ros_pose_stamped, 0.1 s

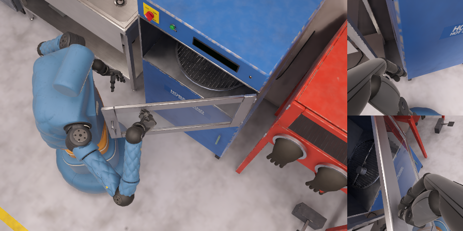R 371 -172 1190, -15 89 -44, 68 -23 -70, 0, tips 16 40 123, 24 51 125, 6 51 124, -13 52 121. L 241 231 699, 8 -54 -84, -59 -70 40, 93, tips 17 8 123, 29 -101 125, 6 -102 124, -18 -102 121. Camera 348 -823 2779, 9 36 -93, 99 -15 4
right_pose: {position: {x: 0.3710, y: -0.1723, z: 1.1900}, orientation: {x: -0.772, y: -0.349, z: -0.133, w: 0.514}}
right_gripper: {position: 0.0000}
right_thumb: {thumb_x: 0.0163, thumb_y: 0.0404, thumb_z: 0.1229}
right_index: {index_x: 0.0239, index_y: 0.0515, index_z: 0.1245}
right_middle: {middle_x: 0.0056, middle_y: 0.0505, middle_z: 0.1238}
right_ring: {ring_x: -0.0130, ring_y: 0.0516, ring_z: 0.1212}
left_pose: {position: {x: 0.2408, y: 0.2306, z: 0.6991}, orientation: {x: 0.915, y: -0.288, z: 0.122, w: 0.255}}
left_gripper: {position: 0.0932}
left_thumb: {thumb_x: 0.0166, thumb_y: 0.0081, thumb_z: 0.1234}
left_index: {index_x: 0.0286, index_y: -0.1014, index_z: 0.1251}
left_middle: {middle_x: 0.0056, middle_y: -0.1019, middle_z: 0.1242}
left_ring: {ring_x: -0.0175, ring_y: -0.1020, ring_z: 0.1214}

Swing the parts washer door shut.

right_pose: {position: {x: 0.3726, y: -0.1409, z: 1.1910}, orientation: {x: -0.772, y: -0.343, z: -0.139, w: 0.517}}
right_thumb: {thumb_x: 0.0171, thumb_y: 0.0435, thumb_z: 0.1225}
right_index: {index_x: 0.0238, index_y: 0.0492, index_z: 0.1236}
right_middle: {middle_x: 0.0056, middle_y: 0.0501, middle_z: 0.1236}
right_ring: {ring_x: -0.0135, ring_y: 0.0523, ring_z: 0.1212}
left_pose: {position: {x: 0.2407, y: 0.2311, z: 0.6988}, orientation: {x: 0.915, y: -0.288, z: 0.123, w: 0.255}}
left_thumb: {thumb_x: 0.0165, thumb_y: 0.0081, thumb_z: 0.1235}
left_index: {index_x: 0.0285, index_y: -0.1022, index_z: 0.1243}
left_middle: {middle_x: 0.0056, middle_y: -0.1026, middle_z: 0.1239}
left_ring: {ring_x: -0.0180, ring_y: -0.1021, ring_z: 0.1214}
